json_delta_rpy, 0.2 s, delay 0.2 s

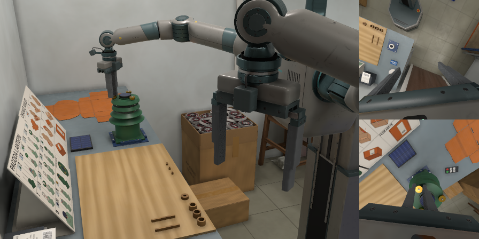R 620 -685 229, 0 0 -100, -68 -74 0, 22. L 478 476 438, 0 0 -100, -54 84 0, 128. Base. Camera 748 1001 770, -24 -90 -38, -96 27 -2

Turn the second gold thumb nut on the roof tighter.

{"right": {"position": {"x": 0.7, "y": 1.4, "z": 0.0}, "rotation": {"roll": 0.0, "pitch": 0.0, "yaw": 20.2}, "grip": 0.26}}
